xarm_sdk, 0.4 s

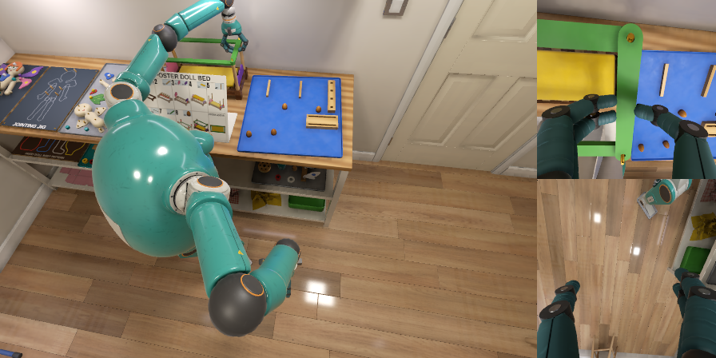R 112 -456 64, 1 1 -100, 64 77 1, 126, tips 0 -75 146, 12 74 147, -12 74 147. L 611 414 220, 3 -3 -100, 65 -76 4, 20, tips 0 18 133, 12 -19 134, -12 -19 135. Base. Camera -30 -603 1024, 30 41 -86, 75 -66 -5
right.set_servo_cartesian([111.7, -455.7, 64.2, 179.3, 0.0, 140.0])
right.set_gripper_position(850)
right.move_thumb(0.0, -74.9, 145.6)
right.move_index(11.5, 73.7, 146.7)
right.move_middle(-11.5, 73.7, 146.7)
left.set_servo_cartesian([610.6, 414.5, 219.6, 177.7, -0.5, 40.5])
left.set_gripper_position(136)
left.move_thumb(0.0, 18.2, 132.5)
left.move_index(11.5, -19.0, 134.4)
left.move_middle(-11.5, -19.0, 134.5)
base.move(0.0, 0.0, 0.0)

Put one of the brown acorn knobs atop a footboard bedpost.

right.set_servo_cartesian([111.9, -455.6, 64.2, 179.4, 0.0, 140.0])
right.move_index(11.5, 73.6, 146.8)
right.move_middle(-11.5, 73.6, 146.8)
left.set_servo_cartesian([610.6, 414.5, 216.6, 177.8, -0.4, 40.5])
left.set_gripper_position(850)
left.move_thumb(0.0, 74.7, 146.1)
left.move_index(11.5, -70.3, 146.8)
left.move_middle(-11.5, -71.0, 147.5)
base.move(0.0, -0.1, 0.0)
